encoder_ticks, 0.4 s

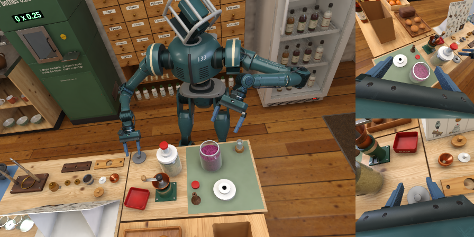R joints 8 50 -13 115 -137 63 14, 495 -304 96, 63 17 -76, 26 -97 0, 58. L joints 59 70 -44 137 -112 67 34, 442 194 316, 67 -38 -64, -50 -87 -1, 110. Torso joints 422. Base. Camera 1124 272 1116, -64 -27 -72, -21 96 -17
2133,2617,1897,3354,488,2768,2208,58,2724,2848,1553,3603,776,2809,2438,110,422,0,0,2048

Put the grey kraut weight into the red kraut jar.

2054,2643,1927,3395,480,2743,2226,58,2724,2848,1553,3603,776,2809,2438,110,422,0,0,2048
